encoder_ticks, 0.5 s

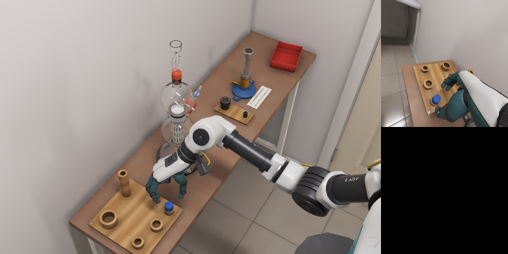R joints 26 17 78 -133 79 143, 527 -154 857, -10 14 -98, 80 60 0, 48, tips 15 15 125, 24 78 125, 6 78 125, -10 40 66, -22 39 59. Torso joints 366. Base. Camera 136 396 1872, 34 -58 -74, -86 -50 0
2340,2244,2931,531,2947,3672,48,15,15,125,24,78,125,6,78,125,-10,40,66,-22,39,59,366,0,0,2048

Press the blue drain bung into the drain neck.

2321,2231,2894,525,2901,3643,30,15,23,125,24,68,125,6,68,125,-10,40,66,-21,40,59,366,0,0,2048
